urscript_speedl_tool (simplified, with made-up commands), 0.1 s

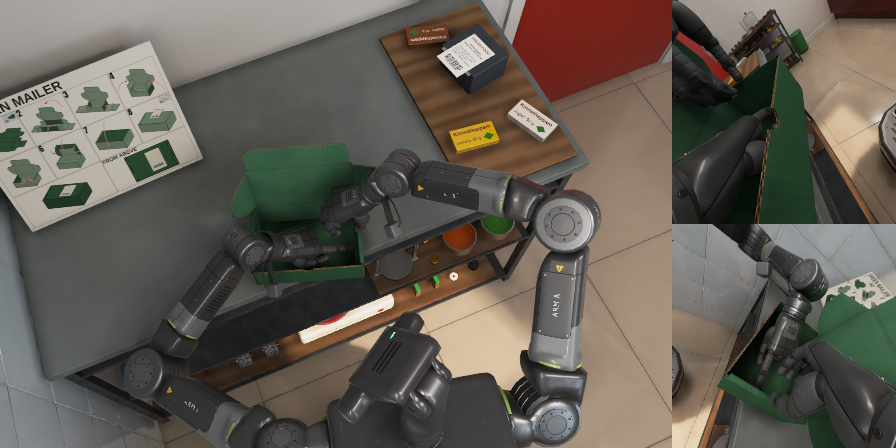R -26 1235 549, 3 100 1, -100 3 -6, 26, tips 15 26 124, 21 67 125, 4 67 125, -12 68 122, -27 70 110. L -112 1350 516, 6 100 2, -91 6 -41, 0, tips 32 -83 86, 31 -143 98, 5 -40 62, -10 -37 59, -22 -37 54. Base. Camera 2191, -4 91 41, 100 4 0

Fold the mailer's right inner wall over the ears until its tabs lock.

right: speedl(in_tool([0.000, 0.000, 0.000, 0.00, 0.00, 0.00]), a=5)
right: rq_move(191)
right: set_thumb([0.000, 0.000, 0.000])
right: set_index([0.000, 0.000, 0.000])
right: set_middle([0.000, 0.000, 0.000])
right: set_ring([0.000, 0.000, 0.000])
right: set_little([0.000, 0.000, 0.000])
left: speedl(in_tool([0.000, 0.000, 0.000, 0.00, 0.00, 0.00]), a=5)
left: rq_move(248)
left: set_thumb([-0.002, 0.021, 0.009])
left: set_index([-0.031, -0.024, -0.031])
left: set_middle([0.000, 0.000, 0.000])
left: set_ring([0.000, 0.000, 0.000])
left: set_little([0.000, 0.000, 0.000])
set_base([0.000, 0.000, 0.00])
